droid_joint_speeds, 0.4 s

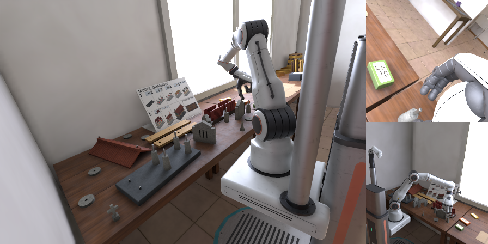R joints 45 26 86 -69 106 88, 346 -489 912, -4 -2 -100, -93 -36 5, 50, tips 22 31 176, 33 102 178, 9 103 178, -14 57 94, -30 56 85. Torso joints 387. Base. Camera -101 631 1255, 64 -67 -38, -75 -65 -13

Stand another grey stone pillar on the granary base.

[0.00, 0.06, 0.09, 0.07, -0.17, 0.17, 0.70, 0.000, 0.012, 0.000, 0.000, -0.010, 0.000, 0.001, -0.014, 0.000, 0.000, 0.000, 0.000, 0.000, 0.000, 0.000, 0.000, 0.000, 0.000, 0.000]
